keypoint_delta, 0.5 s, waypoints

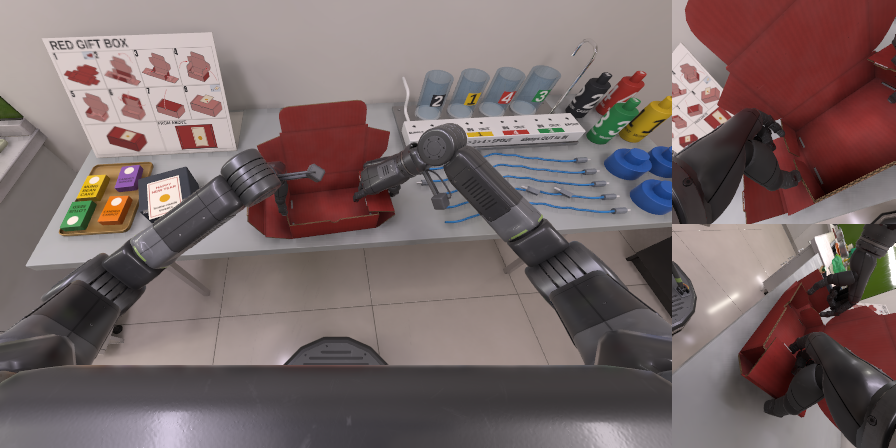R 97 542 419, 1 95 31, -99 6 -15, 53, tips 16 0 125, 15 93 125, 6 43 77, -10 40 66, -21 39 59. L -125 517 395, 3 100 2, 12 1 -99, 39, tips 14 -9 124, 15 -83 125, 6 -44 74, -9 -41 65, -21 -39 60. Base. Head 0 58. Camera 1455, 0 85 53, 100 0 0

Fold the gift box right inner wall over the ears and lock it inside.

R527495505447513491449479492t500500500i500500500m500501498r500500500l500500500 L500503498500499496498499505t501500500i499500500m500500500l500500500 B500500500
